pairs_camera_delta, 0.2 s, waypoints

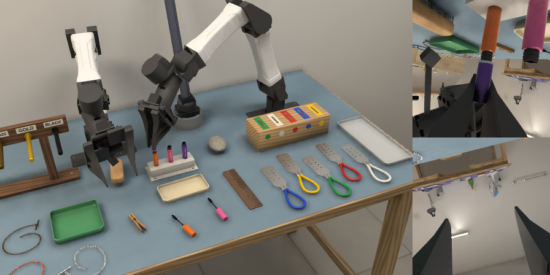R -213 98 1178, 47 71 -52, 88 -33 34, 75. L -151 19 1318, -36 89 -29, 89 23 -40, 13. Camera 854, -4 -83 -56

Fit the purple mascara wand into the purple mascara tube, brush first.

L: position x=+0 y=-8 z=-6 rotation rx=+0.5 ry=+0.4 rz=-0.8 grip=-10
